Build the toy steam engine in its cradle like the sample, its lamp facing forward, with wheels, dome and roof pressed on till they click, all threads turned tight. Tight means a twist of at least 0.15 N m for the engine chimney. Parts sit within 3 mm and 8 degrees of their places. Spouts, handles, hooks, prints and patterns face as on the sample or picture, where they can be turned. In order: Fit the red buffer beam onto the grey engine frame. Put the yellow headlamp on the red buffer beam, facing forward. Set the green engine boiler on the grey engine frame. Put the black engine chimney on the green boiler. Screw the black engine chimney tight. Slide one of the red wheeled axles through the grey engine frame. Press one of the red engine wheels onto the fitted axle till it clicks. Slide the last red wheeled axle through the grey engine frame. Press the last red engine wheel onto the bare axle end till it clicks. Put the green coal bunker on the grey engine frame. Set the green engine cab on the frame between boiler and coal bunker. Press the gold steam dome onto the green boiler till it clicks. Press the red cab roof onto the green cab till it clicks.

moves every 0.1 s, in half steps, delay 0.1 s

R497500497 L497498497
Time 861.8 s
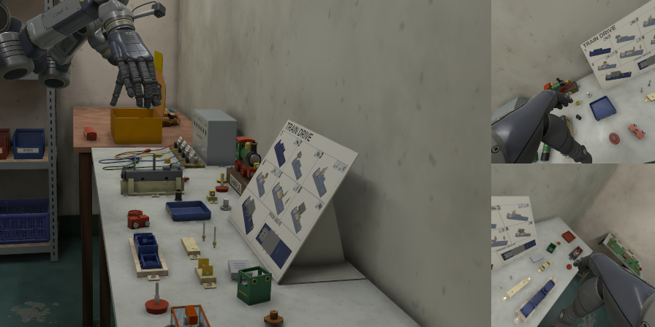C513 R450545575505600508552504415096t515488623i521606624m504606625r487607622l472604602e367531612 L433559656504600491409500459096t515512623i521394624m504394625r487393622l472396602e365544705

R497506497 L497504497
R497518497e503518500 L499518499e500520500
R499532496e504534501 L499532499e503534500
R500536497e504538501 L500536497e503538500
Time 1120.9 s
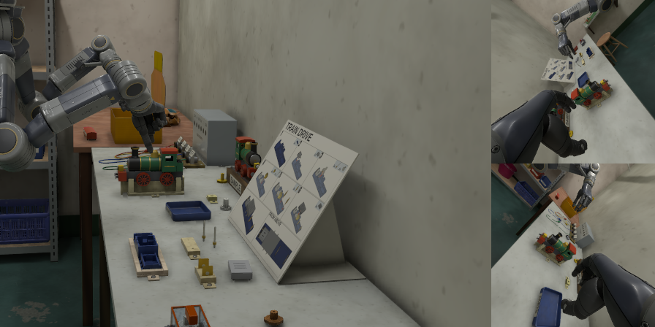C513 R444584645525594522493480598032t514514624i515579625m506543574r490540566l479539560e376578584 L408576752531595495455519587063t515493624i524414625m507415626r490460566l479461560e331581758

L489516512499498499500
L497506503
hold
hold
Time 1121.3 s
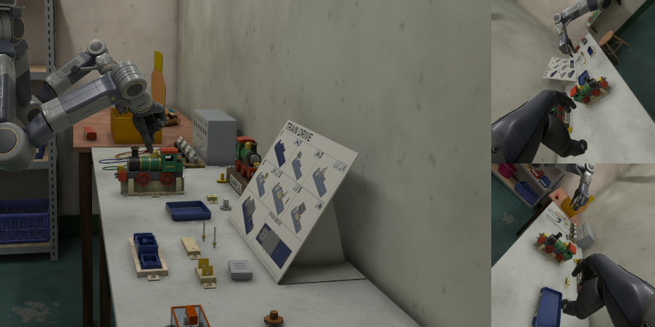C513 R445584645525595521493480598032t514514624i515579625m506543574r490540566l479539560e376578584 L406579754533594495454521586063t515493624i524414625m507415626r490460566l479461560e328583755

hold
hold
hold
L500498497
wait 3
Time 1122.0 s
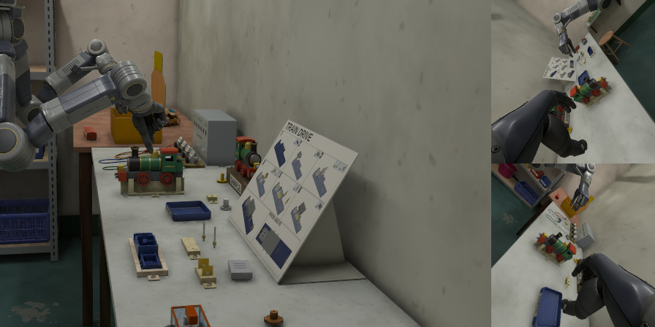C513 R444584645525594522493480598032t514514624i515579625m506543574r490540566l479539560e376578584 L406579754532594495454521586063t515493624i524414625m507415626r490460566l479461560e328583755

L497500500
hold
hold
hold
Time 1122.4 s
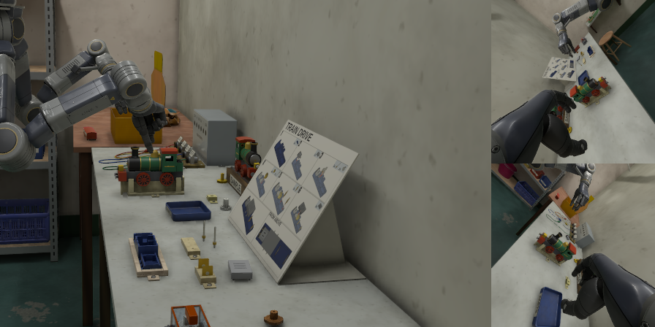C513 R444584645525594522493480598032t514514624i515579625m506543574r490540566l479539560e376578584 L406579754532594495454521586063t515493624i524414625m507415626r490460566l479461560e328583755

hold
hold
hold
hold
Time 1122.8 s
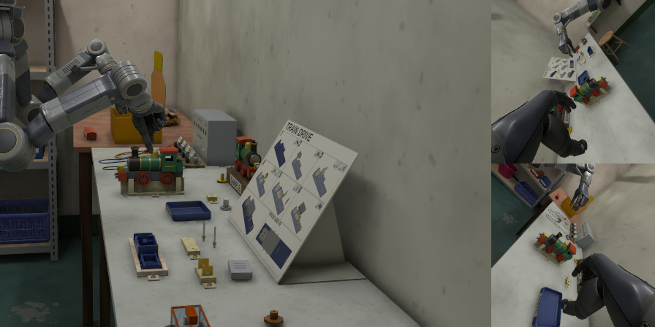C513 R444584645525594522493480598032t514514624i515579625m506543574r490540566l479539560e376578584 L406579754532594495454521586063t515493624i524414625m507415626r490460566l479461560e328583755

done
